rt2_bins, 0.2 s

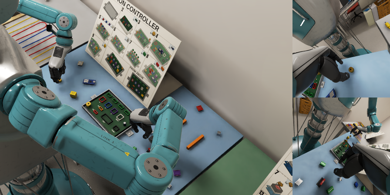R 355 -260 881, 0 1 -100, -17 99 1, 11, tips 16 27 124, 16 64 125, 6 43 74. L 299 171 844, -2 -2 -100, 84 54 -2, 22, tips 16 -21 124, 15 -73 125, 7 -43 74. Base. Camera -85 -778 1917, 42 47 -78, 76 -65 1

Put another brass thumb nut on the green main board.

0 128 128 128 128 128 128 222 127 127 128 127 130 128 128 128 128 128 133 122 128 128 132 196 128 128 128 128 128 128 128 128 128 128 128 128
